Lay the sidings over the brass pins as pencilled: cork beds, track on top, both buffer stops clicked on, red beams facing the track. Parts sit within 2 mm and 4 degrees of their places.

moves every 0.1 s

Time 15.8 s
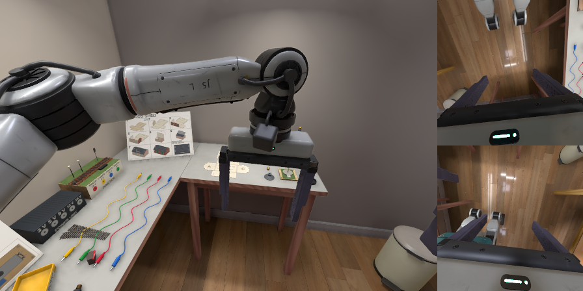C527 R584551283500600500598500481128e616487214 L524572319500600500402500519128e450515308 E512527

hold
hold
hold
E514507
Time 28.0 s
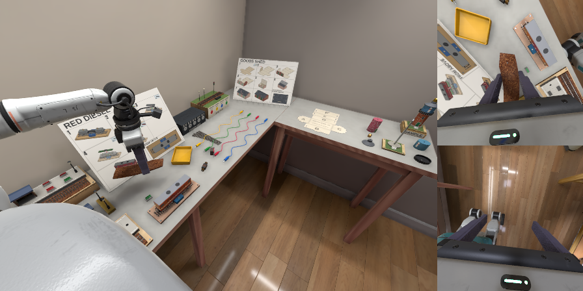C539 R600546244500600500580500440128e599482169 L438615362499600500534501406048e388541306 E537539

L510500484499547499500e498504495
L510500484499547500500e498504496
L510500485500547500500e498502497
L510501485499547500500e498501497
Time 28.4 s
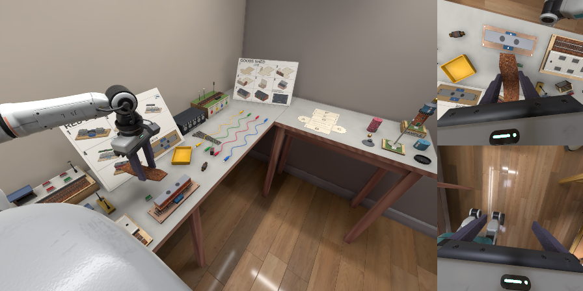C539 R600546244500600500580500440128e599482169 L443615355500600500464500407048e387542305 E537539

L510500484499547500500
L510500485499547500500
L509500484499547500500
L510500485500547499500
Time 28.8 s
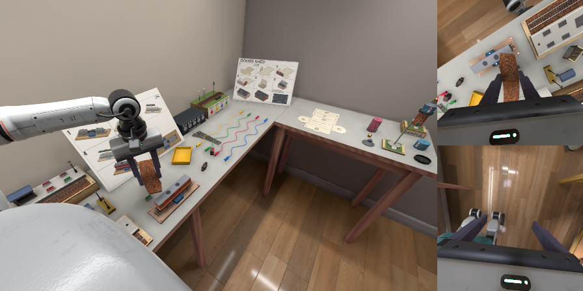C539 R600547244500600500580500440128e599482169 L447615348499600500412499453048e387542304 E537539

L510500484500546499500
L509500485500544500500
L508500487499541500500
L507500490499532500500
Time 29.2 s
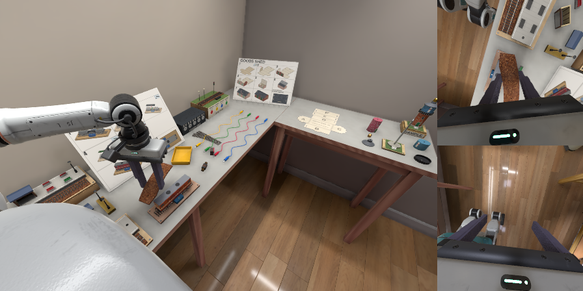C539 R600547244500600500580500440128e599482169 L451615342500600500402500518048e387541304 E537539

L505500493500521500500e500503499
L502500497500510500500
hold
L500500500500500500500
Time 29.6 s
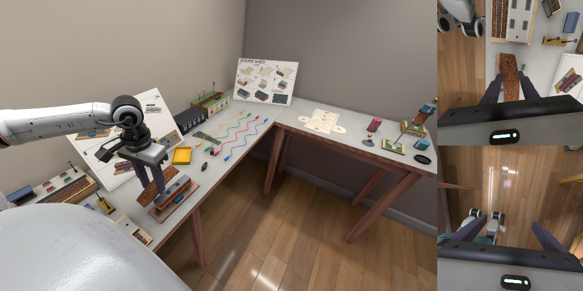C539 R600547244500600500580500440128e599482169 L452615340500600500407500537048e387542304 E537539

hold
hold
B497500500
B490500500
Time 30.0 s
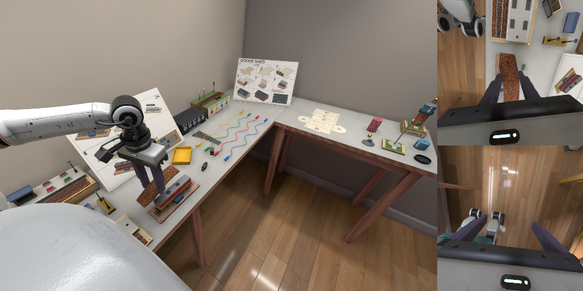C539 R600547244500600500580500440128e598482169 L452615340500600500407500536048e387542303 E537539

B482500500
B475500501
B468500501
B461500501
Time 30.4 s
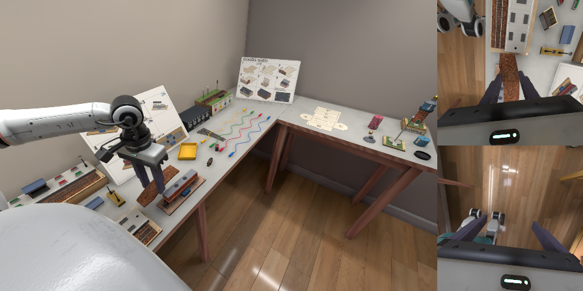C539 R600547244500600500580500440128e598482169 L452615340500600500407500536048e387542304 E537539

B455500501
B450500501
B445500502
B441500502
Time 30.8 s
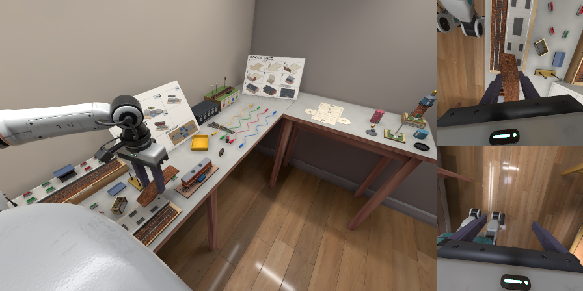C539 R600547244500600500580500440128e598482169 L452615340500600500407500536048e387542304 E537539

B437500502
B434500501
B431500501
B430500502
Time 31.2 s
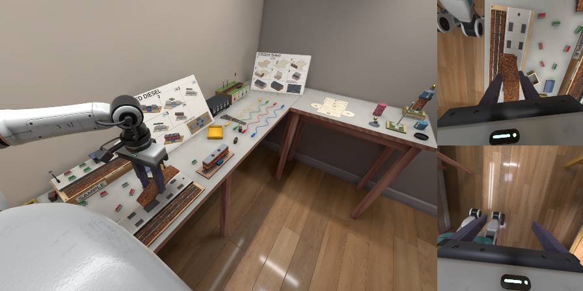C539 R600547244500600500580500440128e599482169 L452615340500600500407500536048e387542304 E537539

B429499502
B429499502
B430500502
B431500502
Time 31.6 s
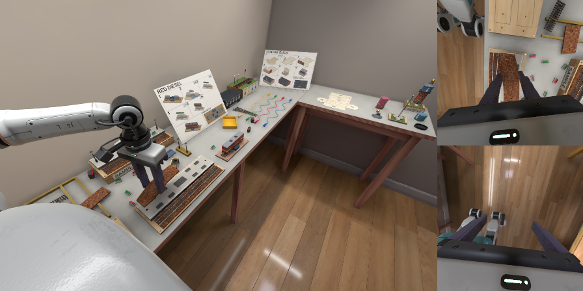C539 R600547244500600500580500440128e599482169 L452615340500600500407500536048e387542304 E537539

B433500502
B437500502
B441500501
B444500501
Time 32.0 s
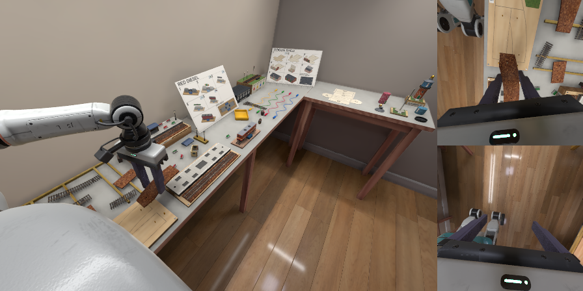C539 R600547244500600500580500440128e599482169 L452615340500600500407500536048e387542304 E537539

B449500501
B455500501
B461500501
B467500501
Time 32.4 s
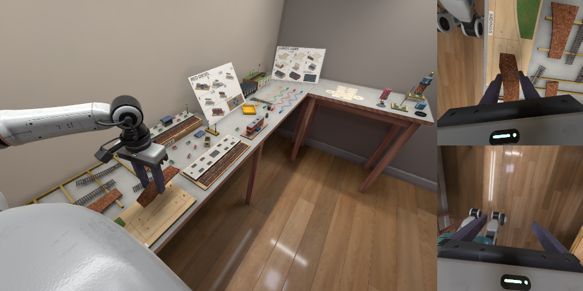C539 R600547244500600500580500440128e599482169 L452615340500600500407500536048e387542304 E537539

B474500501
B481500501
B489500500
B496500500
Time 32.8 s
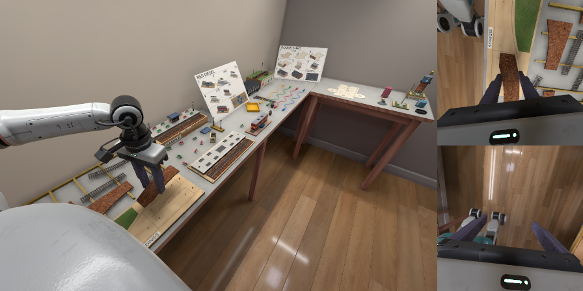C539 R600546244501600500580500440128e599482169 L452615340500600500407500536048e387542304 E537539

hold
hold
hold
hold
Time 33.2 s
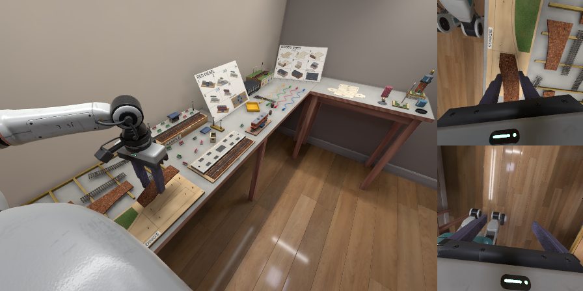C539 R600547244500600500580500440128e599482169 L452615340500600500407500536048e387542304 E537539

L499508502
L497517504500501500500
L496527506
L496533506500501499500
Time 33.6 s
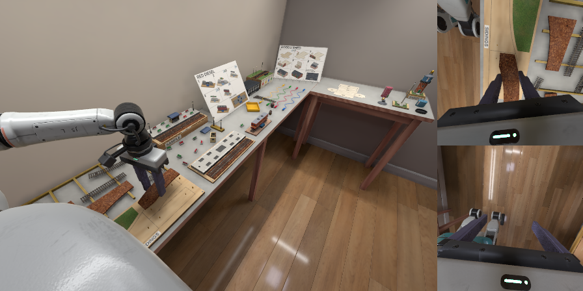C539 R600547244500600500580500440128e599482169 L451622342500600499407500537048e387542305 E537539

L498528505
L499519502
L500510500
L500503500
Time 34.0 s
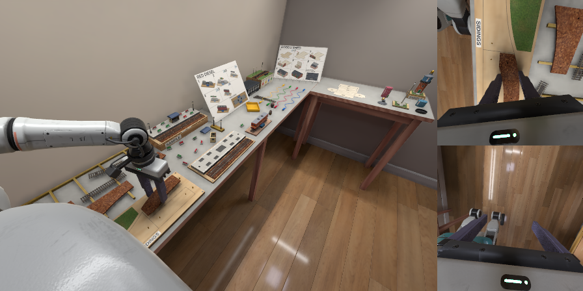C539 R600547244500600500580500440128e599482169 L450631343500600500407501538048e388541306 E537539

hold
hold
hold
L500501500500500501500
L499503499
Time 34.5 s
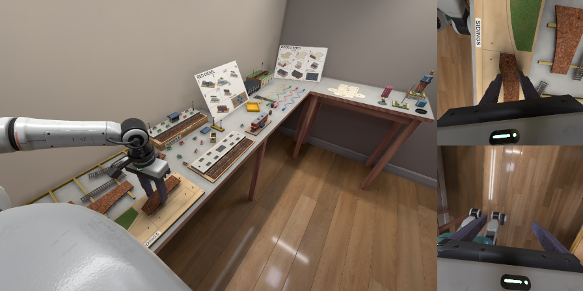C539 R600547244500600500580500440128e599482169 L450631343500600500407500538048e389541307 E537539

L499504499
L500505500
L500505500
L500505500
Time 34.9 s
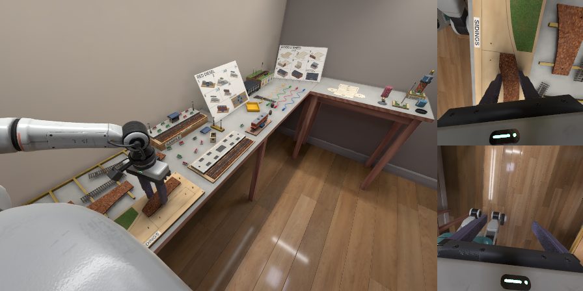C539 R600547244500600500580500440128e599482169 L450633343500600500407500538048e389541307 E537539

L500504500
L500504500
L500502500501500500500
hold
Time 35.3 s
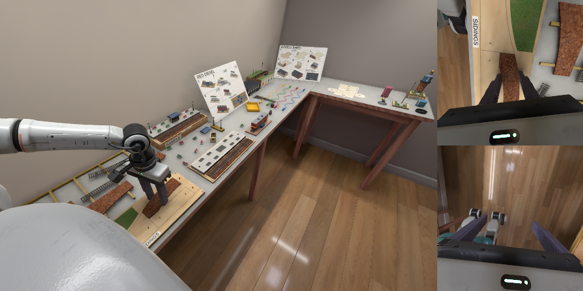C539 R600547244500600500580500440128e599482169 L450635343500600500407499538048e389541308 E537539

L500500500
hold
hold
L500500500500500500510
L500500500500500500509
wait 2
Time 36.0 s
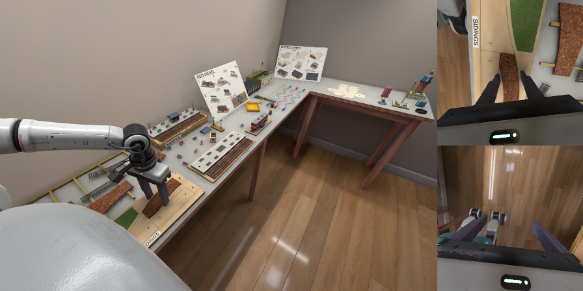C539 R600547244500600500580500440128e599482169 L450635343499600500407499538058e389541308 E537539

hold
hold
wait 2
L500493500
L500484501500499500500
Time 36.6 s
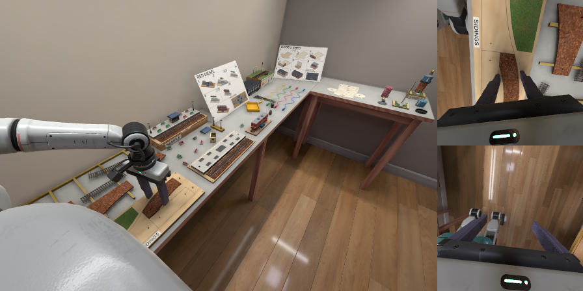C539 R600547244500600500580500440128e599482169 L450632343500600500407499537057e389541307 E537539

L498477504500493500500
L496475507500486500500
L494483513500474500500
L492493519500464500500
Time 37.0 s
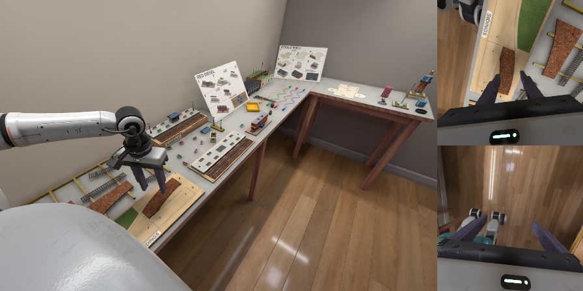C539 R600547244500600500580500440128e599482169 L448624347500600501400500508057e388541305 E537539

L491499521499459500500
L491500521500458500500
L491500521500458500500
L491500521500457500500
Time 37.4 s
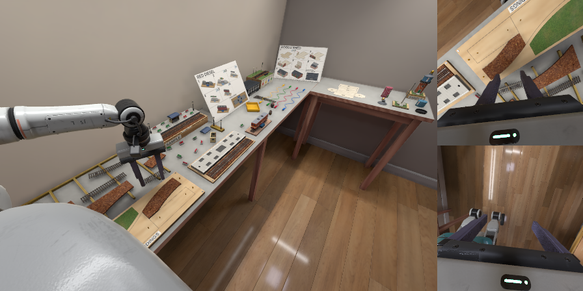C539 R600547244500600500580500440128e599482169 L444624357500600499415500447057e389540308 E537539

L491500521500457500500
L490500521501458501500
L490500521501458501500
L491500521500458500500
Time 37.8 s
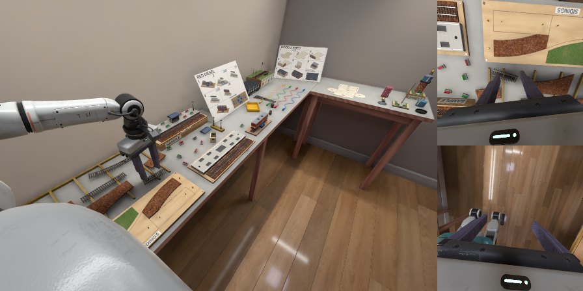C539 R600547244500600500580500440128e599482169 L440624366499600499464499407057e392540311 E537539

L491500522500458500500
L491500522501458500500
L490500521501458500500
L490500521501457500500
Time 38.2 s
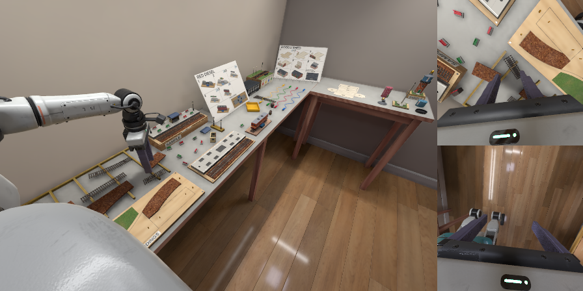C539 R600547244500600500580500440128e599482169 L436624375500600499527499404057e395539314 E537539

L491500521500457501500e508497509
Re501499500 L491500521500458501500e510495511
L491500520501461500500e510496509
L492499518501465500500e508498508
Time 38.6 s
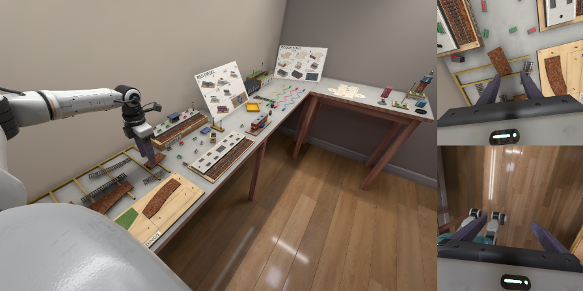C539 R600547244500600500580500440128e599483169 L432624384500600499578499437057e399539319 E537539

L494500513500473500500e507499506
L496501509501483501500e505499504
L498500504501492501500
hold
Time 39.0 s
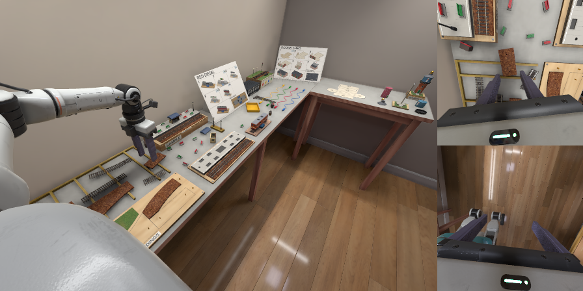C539 R600547244500600500580500440128e599483169 L430625387500600500590500456057e401538321 E537539

hold
L500500500500500500500
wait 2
L503500507
L507500515
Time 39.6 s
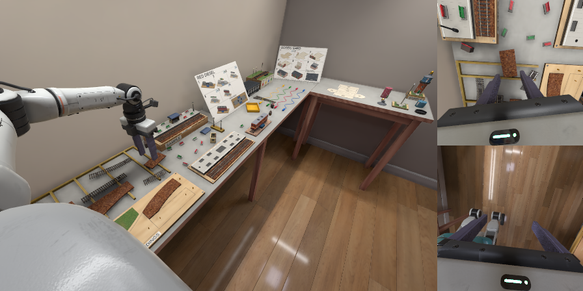C539 R600547244500600500580500440128e599483169 L431625389500600500590500457057e402538322 E537539

L511501523
Re500501500 L512503527e530498521
L511510523e529501518
L507516516e522505513
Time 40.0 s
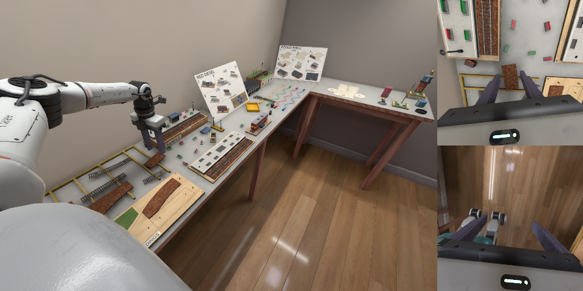C539 R600547244500600500580500440128e599483169 L436627399500600499590500456057e414538330 E537539

L503519508
L501515503
L500509500
hold
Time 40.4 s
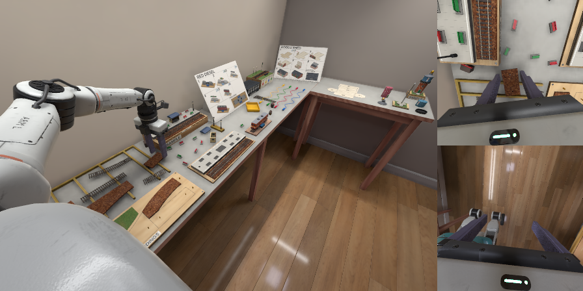C539 R600547244500600500580500440128e599483169 L436633400500600500590500456057e418540332 E537539

hold
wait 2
L500503500500501499500
L500506500
L500507500500501500500
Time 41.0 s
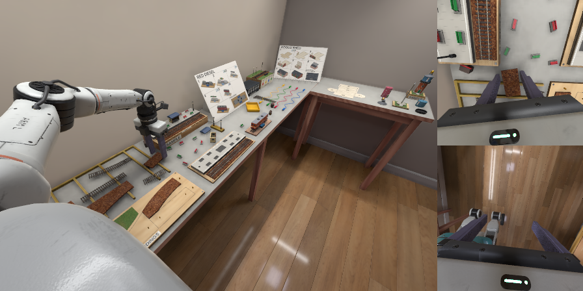C539 R600547244500600500580500440128e599483169 L436634400500600500590500456057e418541332 E537539

L500505500
L500503500
L500501500
hold
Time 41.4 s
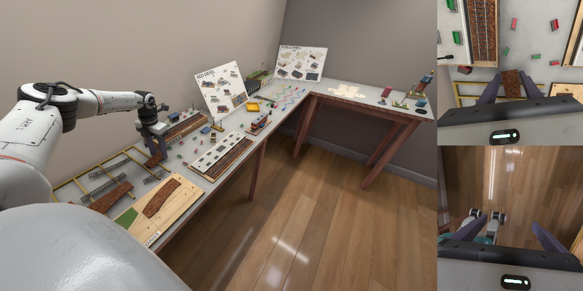C539 R600547244500600500580500440128e599483169 L436635400500600500589500455057e419541332 E537539

hold
hold
L500500500500500500487
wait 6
L500500500500500500494
hold
hold
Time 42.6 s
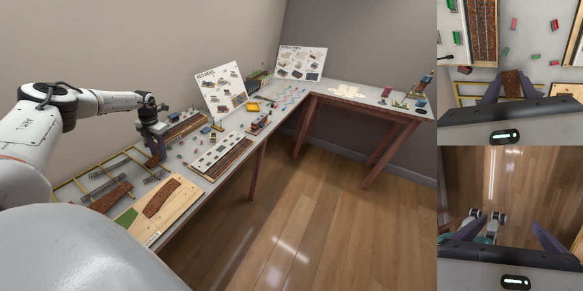C539 R600547244500600500580500440128e599483169 L436635400500600500589500455047e419541332 E537539

L500493500
L500484500
L500471499
L501462497
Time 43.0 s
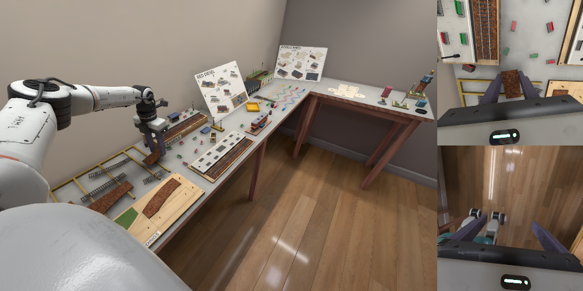C539 R600547244500600500580500440128e599483169 L436628400500600500589500455047e416539331 E537539

L504462488500501500500
L509469476499502500500
L513482462499503500500
L517494452499504500500
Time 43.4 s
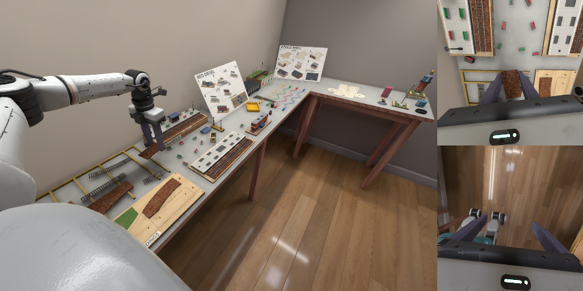C539 R600547244500600500580500440128e599483169 L440615390500600500588500453047e406535324 E537539

L519500447499504500500
L519501446499504500500
L519500446499504500500
L520501445499504499500
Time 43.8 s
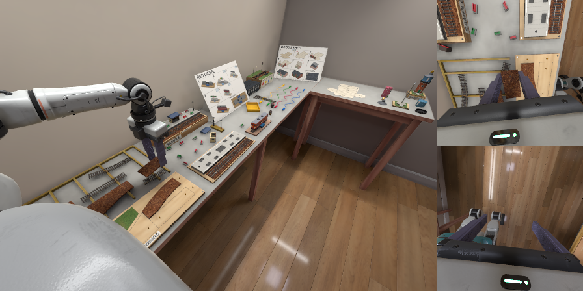C539 R600547244500600500580500440128e599483169 L448615368499600501585501447047e395538315 E537539

L519502445498504499500
L519501446498504500500
L518501449498504500500
L516501455499504500500
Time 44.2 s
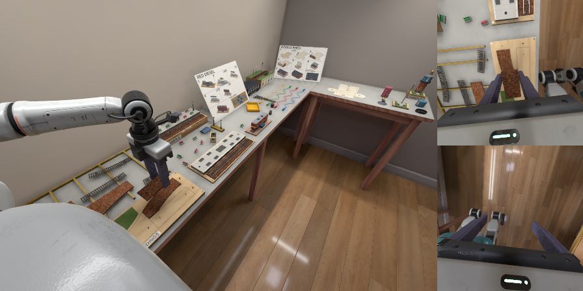C539 R600547244500600500580500440128e599483169 L456615345500600501582501442047e390540309 E537539

L512501466499503500500
L508501477
L504501489
L501500497499501500500
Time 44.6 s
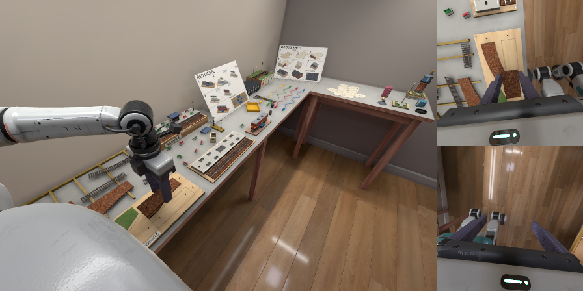C539 R600547244500600500580500440128e599483169 L460615334499600501580501440047e390540308 E537539

L500500500
hold
hold
B493500500
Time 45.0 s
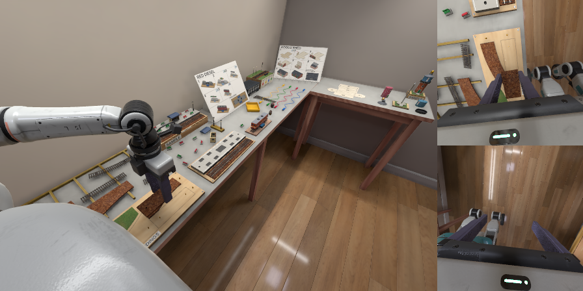C539 R600547244500600500580500440128e599483169 L460615334499600500580500439047e390540309 E537539

B481500499
B468500499
B456500499
B447500498
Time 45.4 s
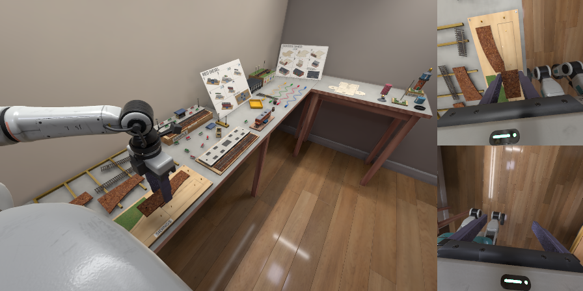C539 R600547244500600500580500440128e601483171 L460615334499600500580500439047e392540311 E537539

B441500498
B438500498
B439500498
B443500498
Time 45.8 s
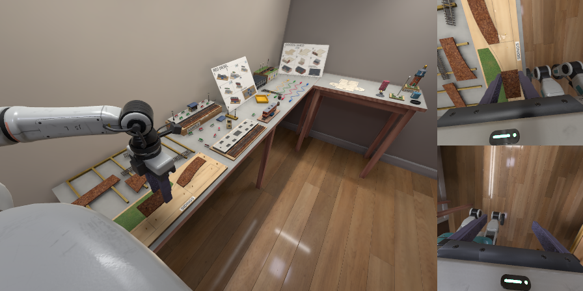C539 R600547244500600500580500440128e601483172 L460615334500600500580500439047e392540311 E537539

B449500498
B458500498
B470500499
B483500500
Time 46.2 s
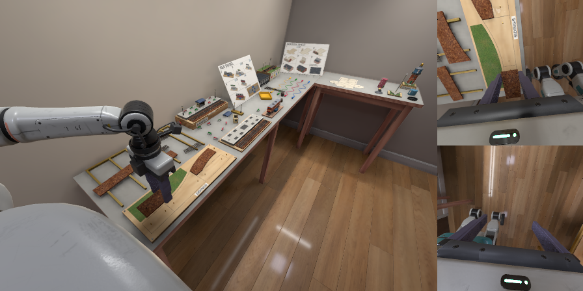C538 R600547244501600501580500440128e600483170 L460615334500600500580500439047e391540310 E537539

hold
hold
hold
hold
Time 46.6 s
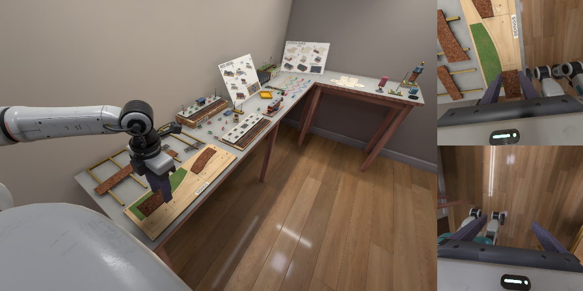C539 R600547244500600500580500440128e599483169 L460615334499600500580500439047e390540308 E537539

hold
hold
hold
L500508499
L499517499
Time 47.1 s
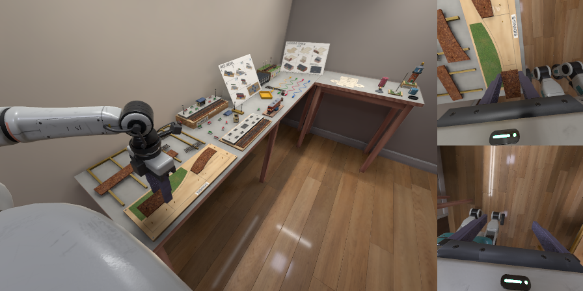C539 R600547244500600500580500440128e599483169 L460616334499600500580500439047e390540309 E537539

L499526499500500499500
L499532498
L499528499
L499519500
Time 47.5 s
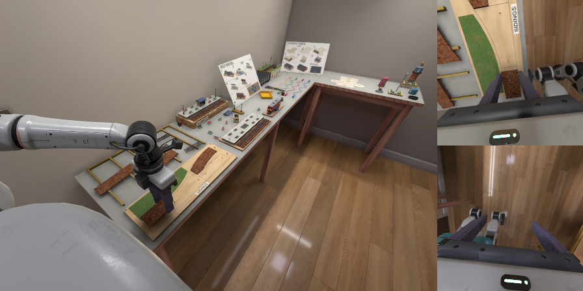C539 R600547244500600500580500440128e599483169 L460628333500600500579500439047e391540310 E537539

L500509500
hold
hold
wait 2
L501501500
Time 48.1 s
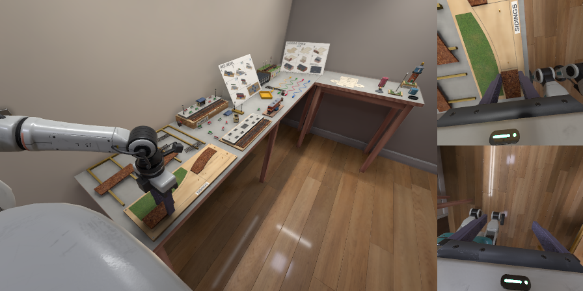C539 R600547244500600500580500440128e599483169 L460631333500600500580500439047e392540310 E537539

L501503500
L501505500
L500505500
L500505500
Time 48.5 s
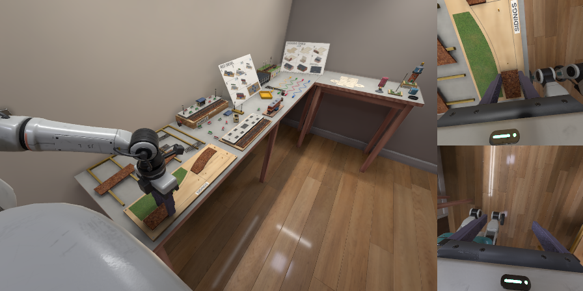C539 R600547244500600500580500440128e599483169 L460633333500600500580500439047e392540311 E537539

L500504500
L500505500
L500505500
L500503500
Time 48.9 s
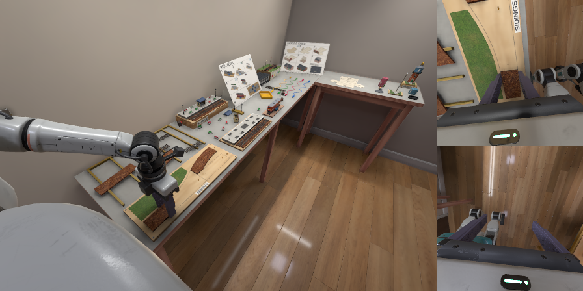C539 R600547244500600500580500440128e599483169 L460635333500600500580500439047e393540312 E537539

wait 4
L500500500500500500510
L500500500500500500509
hold
hold
hold
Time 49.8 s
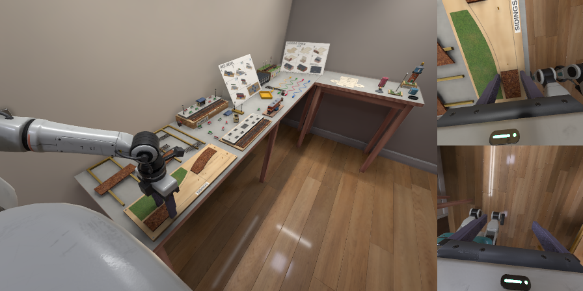C539 R600547244500600500580500440128e599483169 L460635333500600500580500439056e393540312 E537539

hold
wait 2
L500492500
L499484502
L497477510
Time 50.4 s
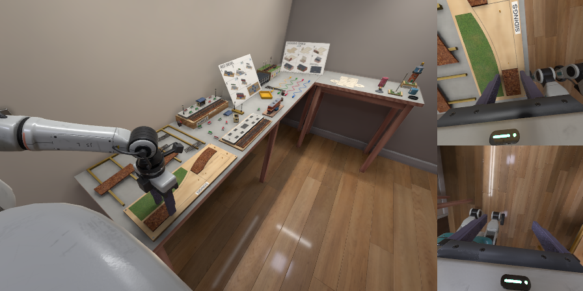C539 R600547244500600500580500440128e599483169 L460630334500600500580500439056e392540311 E537539

L494475521
L489483538
L485493552
L483499557
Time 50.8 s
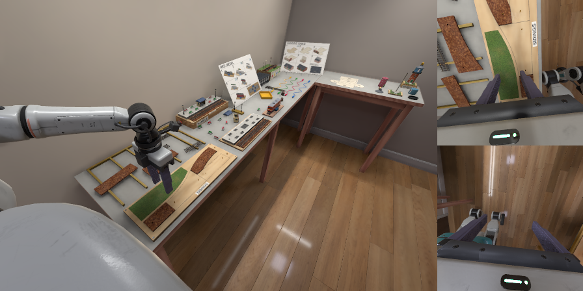C539 R600547244500600500580500440128e599483169 L454624352501600499580499439056e392540311 E537539

L483500558
L483500559
L483500559
Re500500500 L483500556e523494521
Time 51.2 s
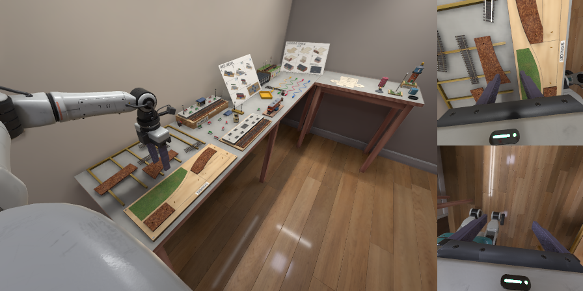C539 R600547244500600500580500440128e599483169 L447624377501600499580499439056e400539319 E537539

L485500551502499500500
L489499539
L492501525501500501500
L496501513
